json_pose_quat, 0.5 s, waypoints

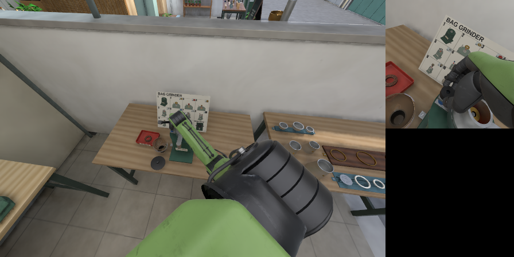R 574 -265 248, 14 18 -97, 81 -59 1, 18, tips 12 31 124, 24 64 126, 5 63 125, -10 43 55. Base. Head -40 53. Camera 106 -47 893, 46 -39 -80, -64 -77 0
{"arm": {"position": [0.574, -0.265, 0.248], "rotation": [0.049, -0.886, -0.449, -0.104], "gripper": 0.018, "thumb": [0.012, 0.031, 0.124], "index": [0.024, 0.064, 0.126], "middle": [0.005, 0.063, 0.125], "ring": [-0.010, 0.043, 0.055]}, "base": [0.000, 0.000, 0.000], "head": [-0.699, 0.929]}

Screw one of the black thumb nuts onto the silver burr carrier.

{"arm": {"position": [0.575, -0.264, 0.249], "rotation": [0.058, -0.894, -0.426, -0.123], "gripper": 0.019, "thumb": [0.011, 0.029, 0.124], "index": [0.024, 0.065, 0.126], "middle": [0.005, 0.065, 0.125], "ring": [-0.010, 0.042, 0.056]}, "head": [-0.696, 0.929]}
